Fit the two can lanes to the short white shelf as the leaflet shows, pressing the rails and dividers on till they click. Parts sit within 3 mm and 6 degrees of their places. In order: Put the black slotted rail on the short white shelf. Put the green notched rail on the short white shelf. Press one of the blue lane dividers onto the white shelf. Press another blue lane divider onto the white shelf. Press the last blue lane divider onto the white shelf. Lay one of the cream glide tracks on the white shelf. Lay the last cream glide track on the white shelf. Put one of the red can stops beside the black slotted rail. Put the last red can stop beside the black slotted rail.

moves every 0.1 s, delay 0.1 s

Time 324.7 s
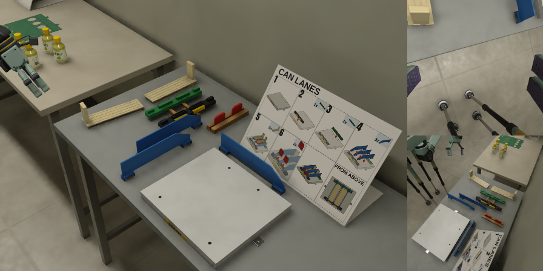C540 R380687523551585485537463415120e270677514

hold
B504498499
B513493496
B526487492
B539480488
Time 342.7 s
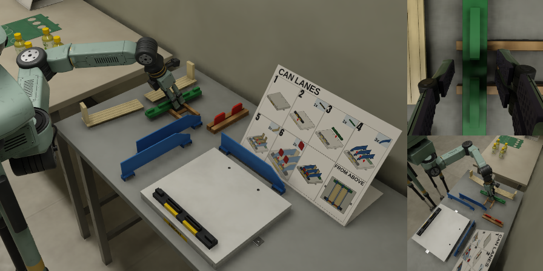C540 R475730573530592525564500424050e367685554

hold
hold
hold
hold
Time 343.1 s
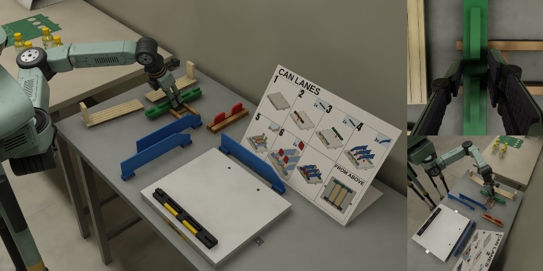C540 R475730573530592525564500424030e367685554

hold
hold
hold
R500487500
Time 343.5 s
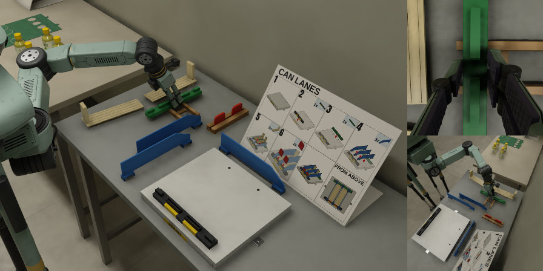C540 R475730573530592525564500424029e367685554

R501473498500501500500
R505461491500505500500e507486499
R511459482500508500500
R518464472500513500500
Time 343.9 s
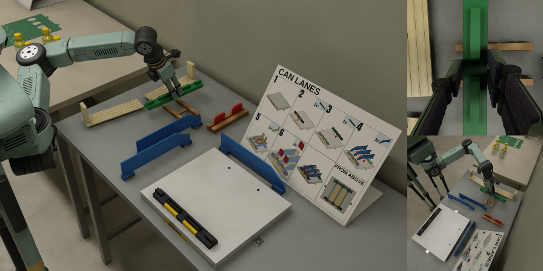C540 R475720572531592524562500422029e368681554

R522472464500517500500
R523481461500518500500
R523487460500518500500
R524491460500518500500
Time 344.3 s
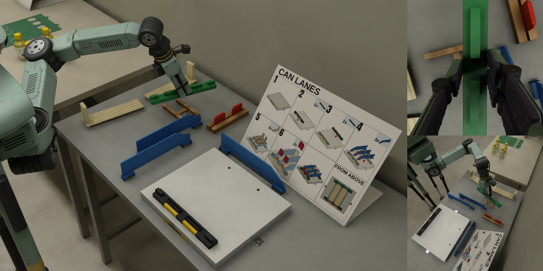C540 R485707555535592516540500408029e375676554

R524493461499518500500
R524495461499518499500
R523497461500518499500
R523498459500519500500
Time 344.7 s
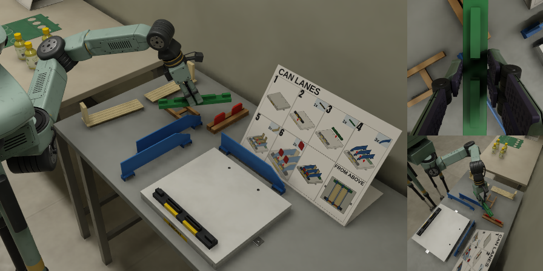C540 R495705538539592506515500401029e386675554

R524499459500519500500
R524500461500518500500
R523500461500518499500
R523500461500518499500
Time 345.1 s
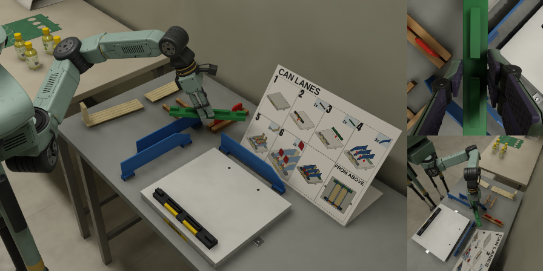C540 R505704521538592495487500401029e399675553

R523500460499518500500e536506493
R522502460499518500500e536508492
R523503460500519500500
R523503460500519499500
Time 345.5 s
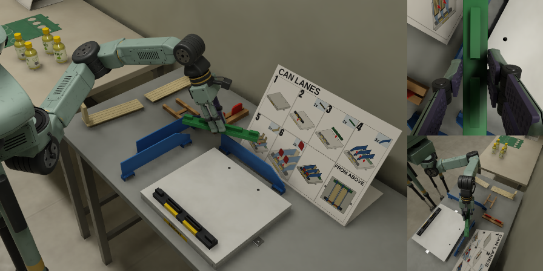C540 R515705504535592484460500408029e413678550

R523504460500518499500
R523507460500518499500
R523510462500518500500
R521517464500516500500
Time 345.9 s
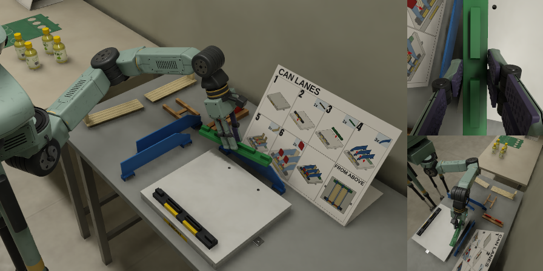C540 R524708487530592476437500422029e429679544

R517523470500513499500
R510524482499508499500
R503520494499503499500
R500511499
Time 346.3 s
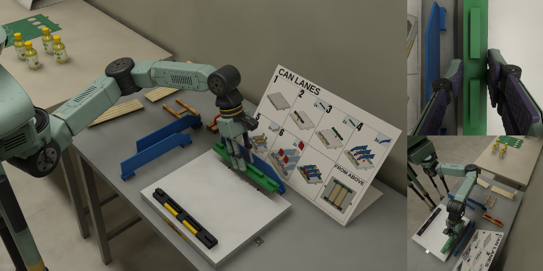C540 R530716476526592471425500434029e440685538

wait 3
R500500501
hold
R500500501
hold
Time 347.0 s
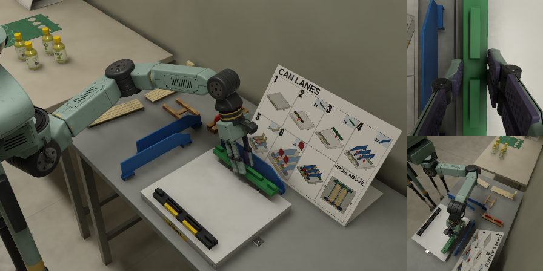C540 R530719476526592470425500434029e439686538

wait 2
R499504500
R499508500
R500510500
R500510500
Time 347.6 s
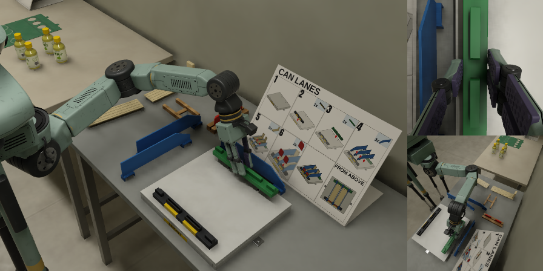C540 R530721476526592470425500434029e439687539

R499510500501500501500
R499509500
R500505499
R500502500500500500500
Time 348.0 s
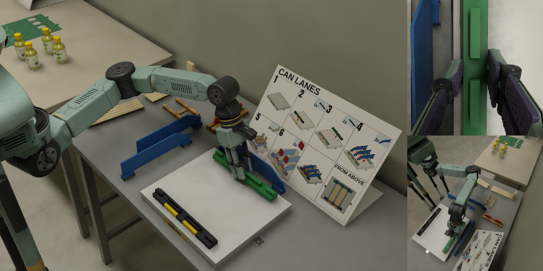C540 R530725476526592471425500434029e439689539

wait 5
R500499500
hold
hold
R499502500
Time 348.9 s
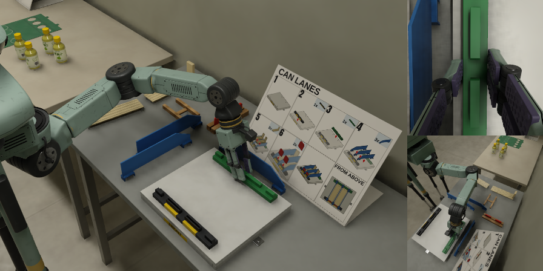C540 R530726476526592471425500434029e439689539

R499505500
R500507500
R500508500
R500511500
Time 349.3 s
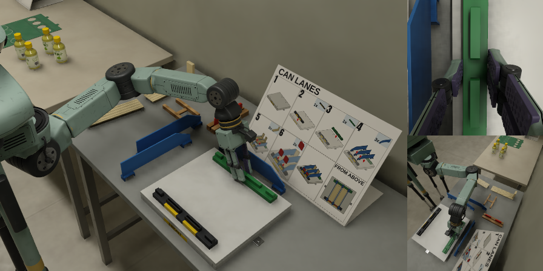C540 R530726476526592471425500434029e439690539

R500514500
hold
hold
R499509500
R499505500
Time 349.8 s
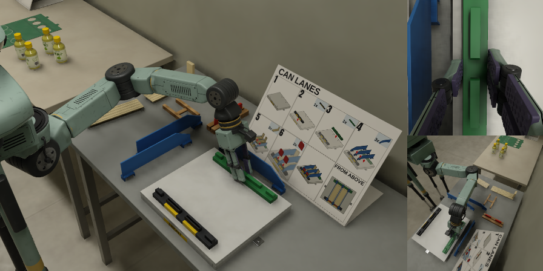C540 R530726476527592470425500434029e439690540

R499501500
R499497499
hold
hold
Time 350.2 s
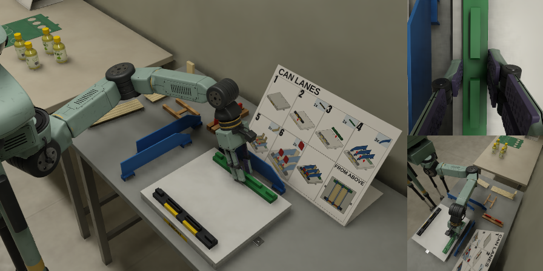C540 R530726476526592471425500434029e439690540

hold
R499499500500501501515
hold
hold
hold
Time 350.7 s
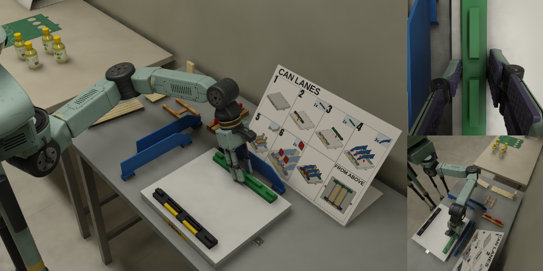C540 R530726476526592470425500434037e439690539

hold
hold
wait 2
R500487500
R498472500500498500500
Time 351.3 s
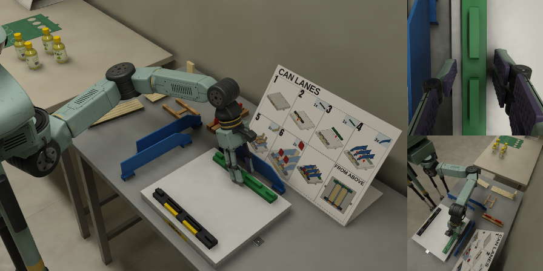C540 R530726476525592471425500434044e439690539

R491462503500493500500
R483461507501488500486
R477468510500485500500
R475478510500483500500e477485510
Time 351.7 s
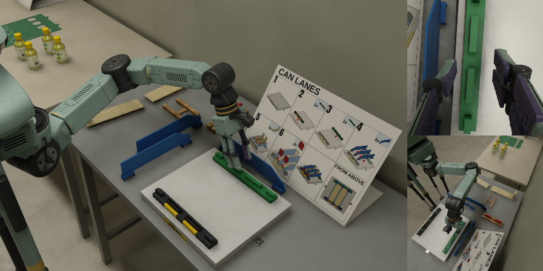C540 R526712477528592473431500427043e436681540

R474487511500482501500
R474490511500481501500
R474492511500481500500
R474495510500482500500
